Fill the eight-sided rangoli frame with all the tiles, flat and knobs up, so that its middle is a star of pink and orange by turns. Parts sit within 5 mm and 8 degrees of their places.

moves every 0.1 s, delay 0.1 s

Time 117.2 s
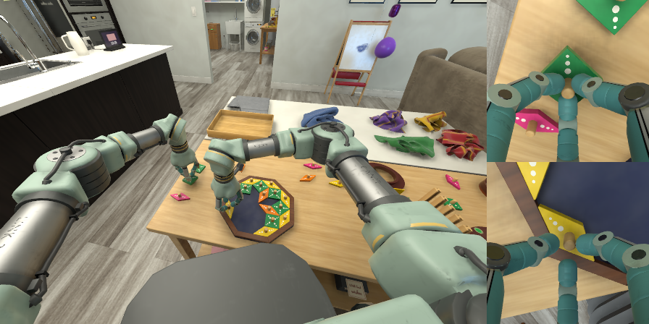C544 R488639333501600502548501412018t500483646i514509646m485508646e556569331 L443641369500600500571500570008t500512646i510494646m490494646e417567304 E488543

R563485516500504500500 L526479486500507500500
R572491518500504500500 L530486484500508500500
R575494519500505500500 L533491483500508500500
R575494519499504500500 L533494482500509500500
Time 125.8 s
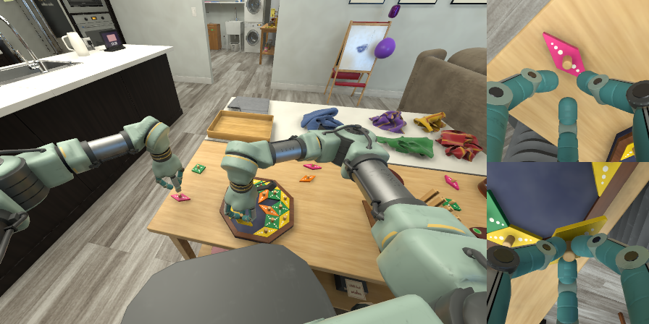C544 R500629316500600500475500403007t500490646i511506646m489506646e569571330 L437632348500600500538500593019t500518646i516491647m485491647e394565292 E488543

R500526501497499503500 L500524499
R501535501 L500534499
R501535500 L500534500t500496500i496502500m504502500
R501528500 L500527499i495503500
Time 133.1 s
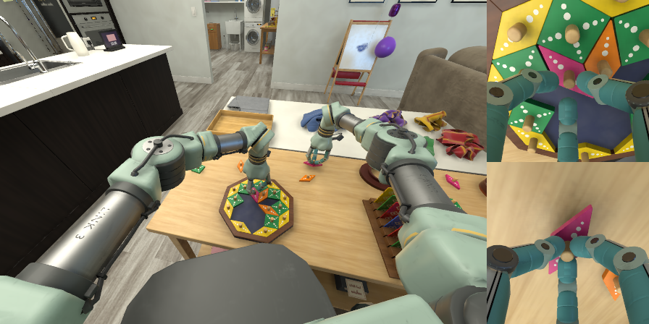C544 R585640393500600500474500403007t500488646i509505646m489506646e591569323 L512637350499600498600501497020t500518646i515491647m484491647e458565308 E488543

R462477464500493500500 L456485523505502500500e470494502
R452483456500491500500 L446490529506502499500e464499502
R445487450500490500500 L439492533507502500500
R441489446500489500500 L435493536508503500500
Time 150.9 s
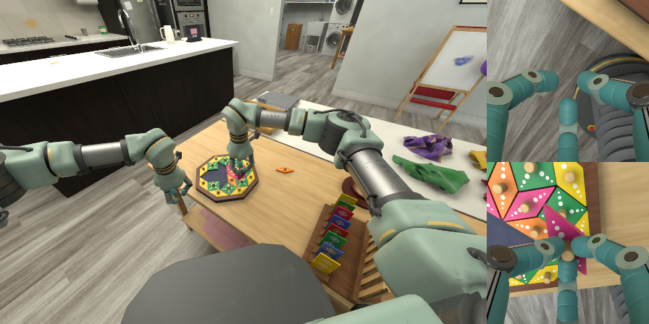C544 R497625363504600504527502404008t500488646i510506646m490506647e558563332 L442632338495600508590501543020t500518646i516491647m484491647e391559290 E488543

R456506508
R475503505
hold
hold
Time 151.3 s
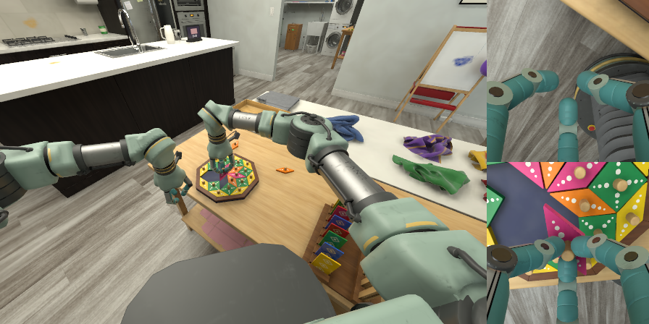C544 R482628366504600504529503404008t500488646i510506646m490506647e541565331 L442632338495600508590501543020t500518646i516491647m484491647e392559290 E488543

Rm509496495
hold
hold
hold
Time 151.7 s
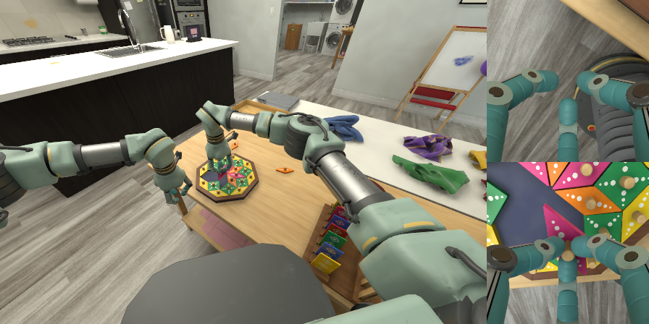C544 R480628367504600504530503405008t500488646i510506646m490506646e540565331 L442632338495600508590501543020t500518646i516491647m484491647e391559290 E488543

hold
R502499499 L502498499
R504499499
hold
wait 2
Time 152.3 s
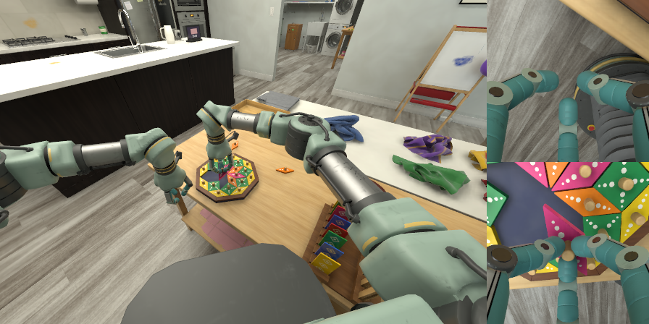C544 R480628367504600505529503404008t500488646i510506646m490506646e540565331 L443632338495600508590501543020t500518646i516491647m484491647e391559290 E488543

hold
R500514499498498500500 L501499499
R500527498497497501500
R500537498
R500535499
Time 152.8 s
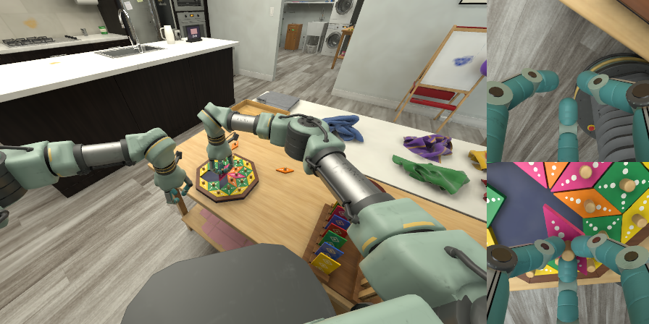C544 R480630367504600504530503405008t500488646i510506646m490506646e540567331 L443632338495600508590501543020t500518646i516491647m484491647e392559290 E488543

R500528499
R501521498
R501513497
R501508496t500503499i495498498m506496497
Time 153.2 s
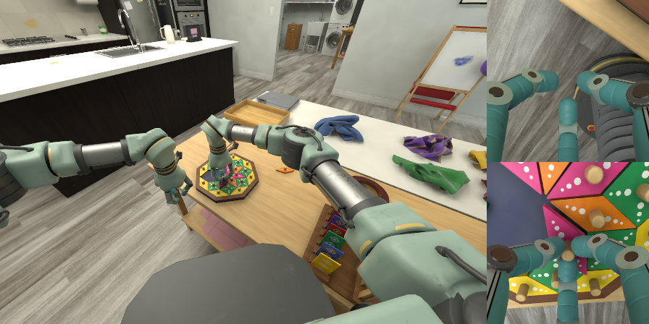C544 R480641367503600502532501405008t500488646i510506646m490506646e539573330 L443632338495600508590501543020t500518646i516491647m484491647e392559290 E488543

R501504496t500501499i498499499m502499499
Rt500499500i501500500m499500500
R501501497t500498500i502501500m498501500
Rt500498500i502502500m498502500
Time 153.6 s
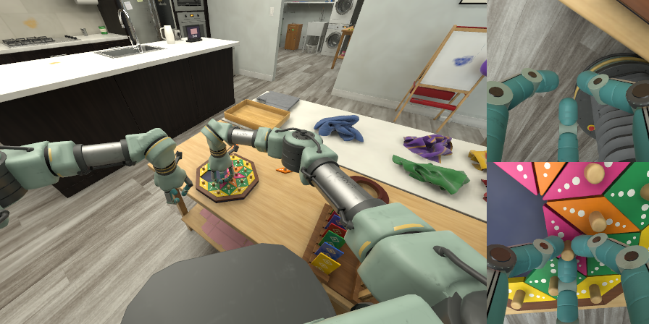C544 R480643366503600502532501405009t500487646i511506646m489506647e539575330 L443632338495600508590501543020t500518646i516491647m484491647e392559290 E488543

hold
Ri501501500
hold
Rm498502501
hold
R500496499m498502501 L501498501
R500491499m498502501 L500497505
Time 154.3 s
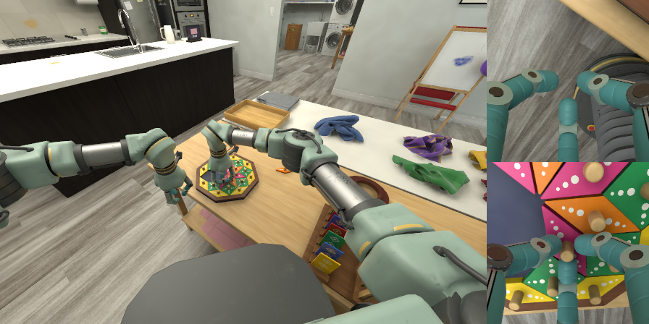C544 R480644366503600502532501405013t500485646i513508646m488507646e539575329 L443632338495600508590501543020t500518646i516491647m484491647e392559290 E488543

R500481499t500498500i502501500m496503501 L499495510499499500500
R501469499 L498493516
R503463499500496500500t500498500i502501500m498501499 L497491520498499499500
R507465499499489499500t500498500m499500499 L497491523
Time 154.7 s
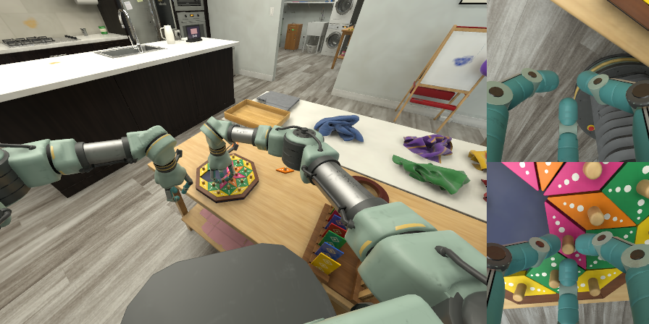C544 R480640366503600502532501405018t500484646i514508646m485509647e539572330 L442632340495600507590501544020t500518646i516491647m484491647e393559291 E488543

R510472498498482498500 L497491525498500499500
R512478498497478498500 L497491525498500499500
R513481498497476498500 L497491525
R513481498497475498500 L497492525499499499500
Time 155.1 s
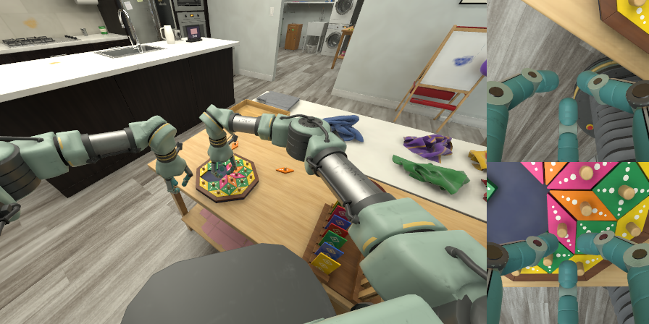C544 R482632366504600501542500409020t500482646i515509646m484509646e541565331 L441630347496600505590501544020t500518646i516491647m484491647e396557294 E488543

R514481498497474498500 L496492525499499499500
R514481498496474498500 L497493525499499498500
R514482498496475498500 L496493526
R513482498496475498500 L497494526498500498500
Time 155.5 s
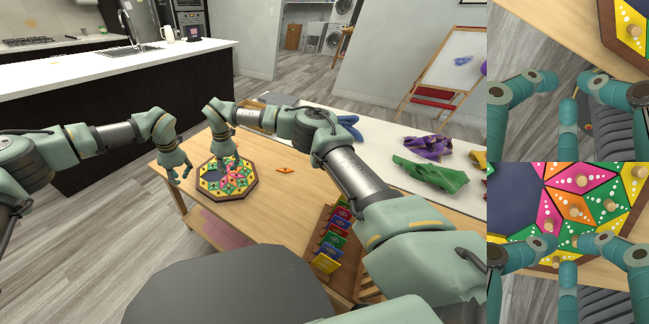C544 R486625365506600499567495426021t500482646i515509646m484509646e544560331 L440627355497600503590501545020t500518646i516491647m484491647e401557297 E488543

R513482498496475498500 L496495526
R513482498496475499500 L497495525498500499500
R513483498496475499500 L497495523
R513483498496474499500 L497496519499499499500
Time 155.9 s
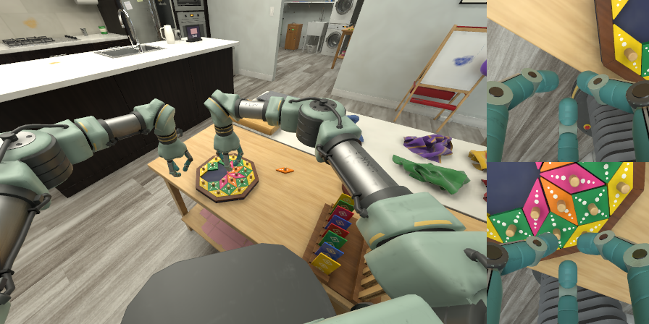C544 R490620365509600497584491447021t500482646i515509646m484509646e545555331 L439626364499600501590500545020t500518646i516491647m484491647e408557300 E488543

R513483498496474499500 L498496514
R513483498495474499500e502491499
R513483497495475499500
R513484498495475499500
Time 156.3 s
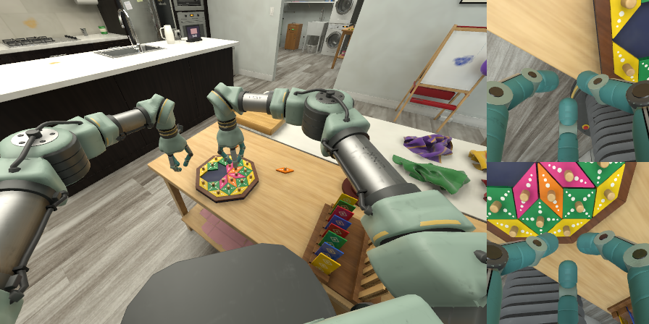C544 R493616365510599495594489468021t500482646i515509646m484509646e547550331 L438625369500600500589500545020t500518646i516491647m484491647e414557303 E488543

R513484498495475499500
R513484498495475499500
R512485498495477500500
R511487498496480500500
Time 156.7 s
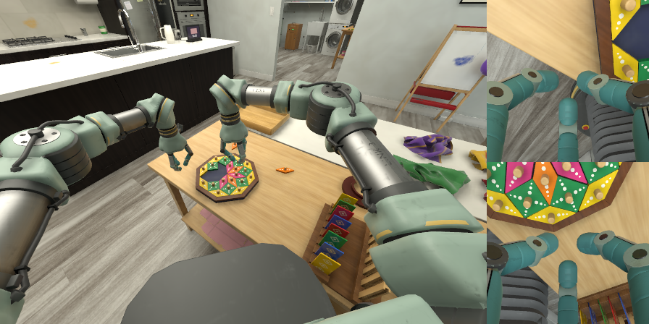C544 R497611364513599493599487498021t500482646i515509646m484509646e549546331 L438625370500600500589500545020t500518646i516491647m484491647e414557303 E488543

R508490498497485500500
hold
hold
hold
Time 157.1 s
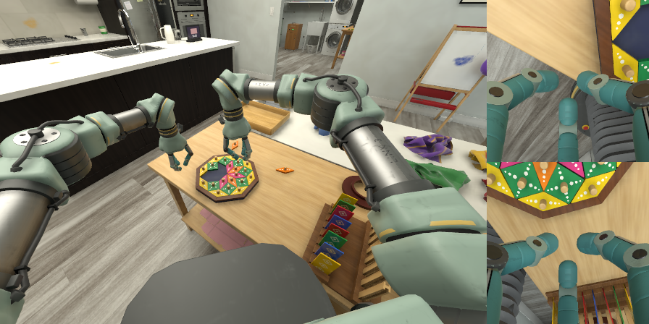C544 R500608364515599492598487516021t500482646i515509646m484509646e550543330 L438625370500600500589500545020t500518646i516491647m484491647e414557303 E488543

hold
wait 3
B499499494
B498497483
B496494468
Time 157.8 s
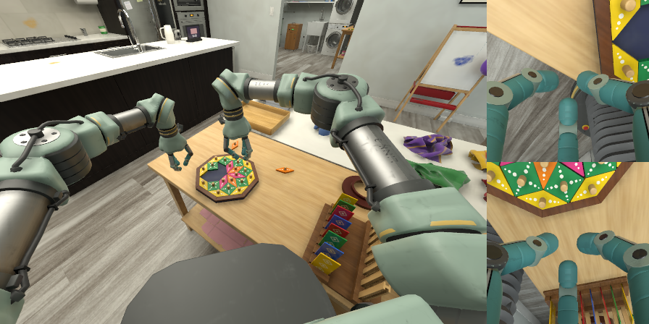C544 R500608364515598491597487518021t500482646i515509646m484509646e551543330 L438625370500600500589500545020t500518646i516491647m484491647e414557303 E488543

B494491454
B492488442
B491486432
B490485424
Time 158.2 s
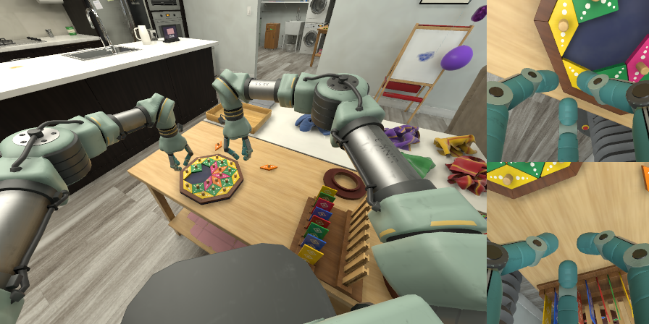C544 R501608364515598491597486518021t500482646i515509646m484509646e555543329 L438625369500600500589500545020t500518646i516491647m484491647e418557304 E488543

B489484419
B488484417
B488484418
R501498498 B489485421
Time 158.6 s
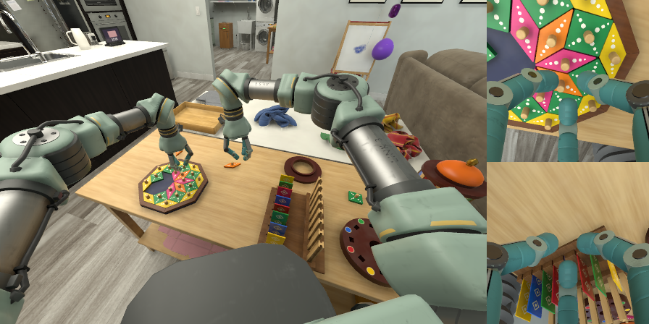C544 R500608364515598491597487518021t500482646i515509646m484509646e550543330 L438625369500600500589500545020t500518646i516491647m484491647e414557303 E488543

B490486427
B491488436
B493490446
B495492459
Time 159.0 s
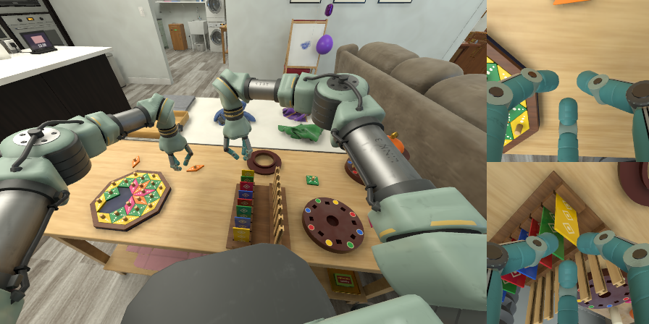C544 R500608364515599491597487518021t500482646i515509646m484509646e550543330 L438625369500600500589500545020t500518646i516491647m484491647e414557303 E488543

B497494473
B498497487
B500498490
B500496483
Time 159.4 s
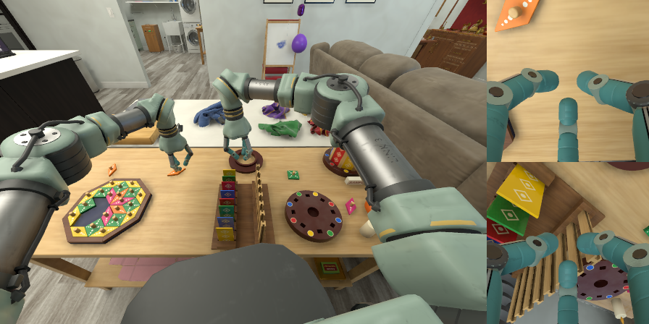C544 R500608364515599491598487518021t500482646i515509646m484509646e550543330 L438625370500600500589500545020t500518646i516491647m484491647e414557303 E488543

B501492469
B500489454
B501486441
B500483431
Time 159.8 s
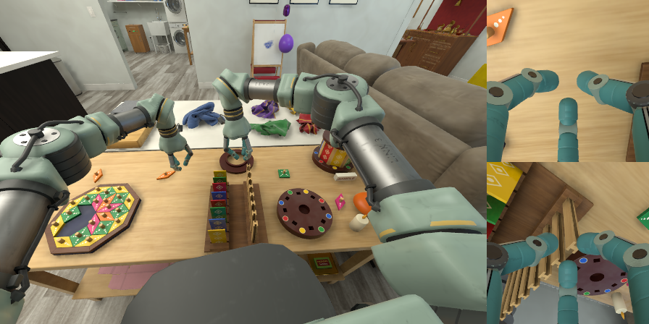C544 R501607364515598491597486518021t500482646i515509646m484509646e554543330 L438625370501600500589499545020t500518646i516491647m484491647e418557305 E488543

B501481425
B500480420
B500480418
B500480419
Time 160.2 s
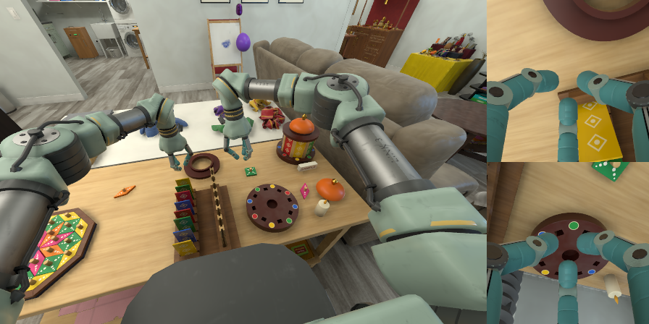C544 R500608364515598491597487518021t500482646i515509646m484509646e550543330 L438625369500600500589500545020t500518646i516491647m484491647e414557303 E488543

B500481423
B500482429
B500485438
L499499498 B501488449
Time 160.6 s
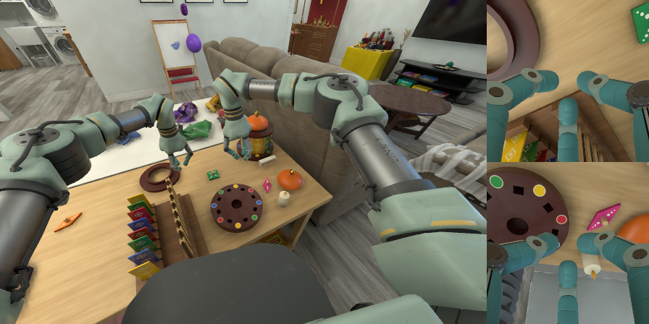C544 R500608364515599491597487518021t500482646i515509646m484509646e550543330 L438625369500600500589500545020t500518646i516491647m484491647e414557303 E488543

B501491462
B500494477
hold
hold
